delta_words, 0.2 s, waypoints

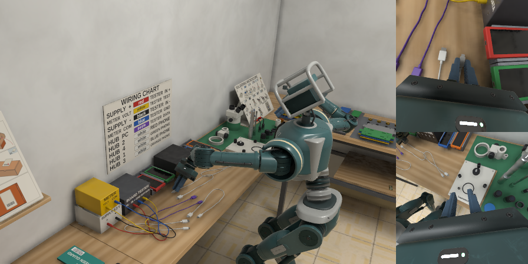R 491 828 2045, -67 74 -5, -7 1 100, 26. L -63 1064 1600, -48 74 -47, -69 1 72, 12. Base. Camera 1087, 2 43 90, 100 -4 0

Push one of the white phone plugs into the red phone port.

R right 0 L right 6 up 28 away 4 cw 1 close 12
